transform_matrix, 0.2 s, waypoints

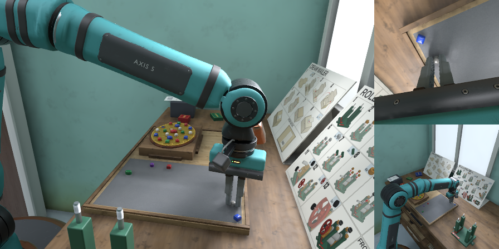R 702 279 33, 0 0 -100, -98 -21 0, 10. Camera 858 -190 389, -48 80 -35, 86 52 1
matrix: 0.211 -0.977 0.000 0.702 -0.977 -0.211 0.002 0.279 -0.002 0.000 -1.000 0.033; gripper: 0.010

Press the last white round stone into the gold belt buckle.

matrix: 0.211 -0.977 0.001 0.696 -0.977 -0.211 0.002 0.284 -0.002 -0.001 -1.000 0.051; gripper: 0.000
